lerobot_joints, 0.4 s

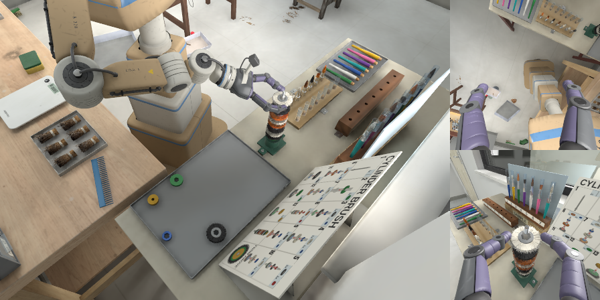R joints 45 54 -66 108 -4 -34 161, 559 -244 219, 87 30 -40, 33 -95 0, 50, tips 0 -32 146, 0 35 147. L joints 148 -1 -146 66 -79 72 -138, 421 213 479, 0 0 -100, 0 -100 0, 126, tips 0 75 146, 0 -74 147. Torso joints 575. Base. Camera 622 -822 804, -20 51 -83, 93 37 1
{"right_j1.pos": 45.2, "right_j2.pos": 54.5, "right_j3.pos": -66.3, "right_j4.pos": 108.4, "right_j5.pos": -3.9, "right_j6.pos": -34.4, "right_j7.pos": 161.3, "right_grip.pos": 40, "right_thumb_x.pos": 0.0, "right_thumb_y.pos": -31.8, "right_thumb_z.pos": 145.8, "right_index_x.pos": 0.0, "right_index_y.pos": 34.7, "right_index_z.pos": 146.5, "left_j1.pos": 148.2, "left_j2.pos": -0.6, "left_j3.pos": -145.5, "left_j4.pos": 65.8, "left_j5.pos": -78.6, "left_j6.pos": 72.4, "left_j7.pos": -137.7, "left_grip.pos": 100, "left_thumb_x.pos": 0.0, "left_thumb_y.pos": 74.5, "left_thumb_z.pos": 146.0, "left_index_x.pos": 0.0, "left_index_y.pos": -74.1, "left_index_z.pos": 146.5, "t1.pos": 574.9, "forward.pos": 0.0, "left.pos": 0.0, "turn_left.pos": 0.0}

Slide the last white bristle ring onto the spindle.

{"right_j1.pos": 43.3, "right_j2.pos": 53.6, "right_j3.pos": -66.9, "right_j4.pos": 106.6, "right_j5.pos": -0.8, "right_j6.pos": -33.1, "right_j7.pos": 158.8, "right_grip.pos": 41, "right_thumb_x.pos": 0.0, "right_thumb_y.pos": -34.1, "right_thumb_z.pos": 145.9, "right_index_x.pos": 0.0, "right_index_y.pos": 36.9, "right_index_z.pos": 146.6, "left_j1.pos": 148.2, "left_j2.pos": -0.6, "left_j3.pos": -145.5, "left_j4.pos": 65.8, "left_j5.pos": -78.6, "left_j6.pos": 72.4, "left_j7.pos": -137.7, "left_grip.pos": 100, "left_thumb_x.pos": 0.0, "left_thumb_y.pos": 74.5, "left_thumb_z.pos": 146.0, "left_index_x.pos": 0.0, "left_index_y.pos": -74.1, "left_index_z.pos": 146.5, "t1.pos": 574.9, "forward.pos": 0.1, "left.pos": 0.0, "turn_left.pos": 0.0}
